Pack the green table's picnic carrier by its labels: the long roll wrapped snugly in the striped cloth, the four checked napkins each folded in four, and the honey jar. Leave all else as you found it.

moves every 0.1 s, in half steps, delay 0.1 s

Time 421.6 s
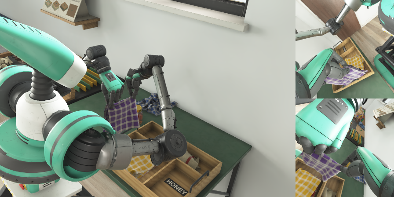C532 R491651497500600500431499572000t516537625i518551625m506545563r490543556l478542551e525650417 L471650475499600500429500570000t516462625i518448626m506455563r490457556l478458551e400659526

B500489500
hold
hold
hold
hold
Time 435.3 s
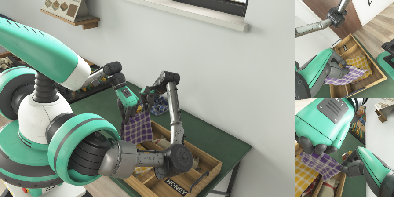C532 R507666495500600501432500573000t516537625i518551625m506545563r490543556l478542551e529656406 L486665473500600500429500571000t516462625i518448626m506455563r490457556l478458551e405663519

R516500511 L518498513
R516500511 L518500513
R516500511 L518500510501498498500
R515498510 L514500507
R510498507 L508500506
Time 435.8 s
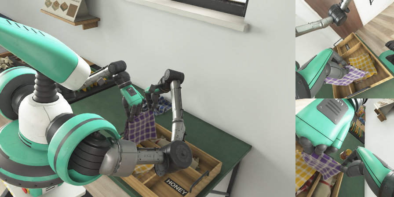C532 R511666498500600500432500573000t516537625i518551625m506545563r490543556l478542551e529655408 L490665476500600500429500570000t516462625i518448626m506455563r490457556l478458551e408662519

hold
L502498501
hold
hold
hold
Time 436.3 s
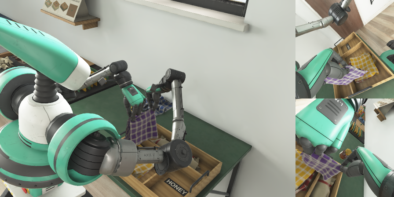C532 R512666499500600501432500573000t516537625i518551625m506545563r490543556l478542551e529654409 L492665477500600500429500570000t516462625i518448626m506455563r490457556l478458551e409661519

hold
hold
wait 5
R497492498 L495492497
R492484494 L490484493
R484474491 L484476491
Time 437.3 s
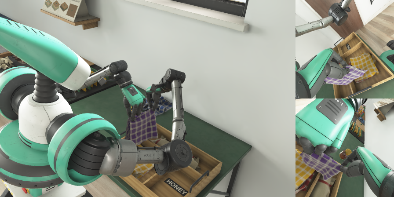C532 R512666499500600501432500573000t516537625i518551625m506545563r490543556l478542551e529654409 L491665477500600500429500570000t516462625i518448626m506455563r490457556l478458551e409661519

R478470490 L480470491
R475468490499498502500 L475468490499502502500
R474470492 L474470492
R472474495e504486505 L471472492
R469476496 L467474494
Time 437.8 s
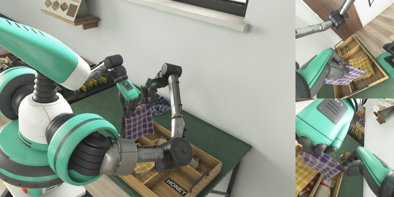C532 R507658497500600500431500572000t516537625i518551625m506545563r490543556l478542551e529652410 L486658475500600500429500571000t516462625i518448626m506455563r490457556l478458551e409659520

R465482498 L464480499
R460484501 L462486503
R459490506 L461490504
R461492507 L459492506
R460494509 L461494507
